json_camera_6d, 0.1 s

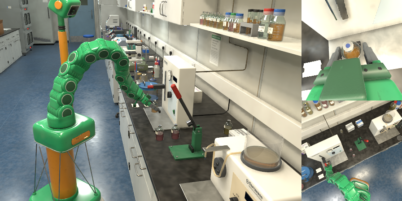R 35 49 2041, 76 55 34, 15 35 -92, 68. Camera 810, 2 -94 -35
{"arm": {"position": [0.035, 0.049, 2.041], "rotation": [0.629, -0.755, -0.186, 0.150, 0.352, -0.924], "gripper": 0.068}}

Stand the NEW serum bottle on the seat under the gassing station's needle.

{"arm": {"position": [0.034, 0.048, 2.040], "rotation": [0.629, -0.755, -0.186, 0.150, 0.353, -0.923], "gripper": 0.094}}
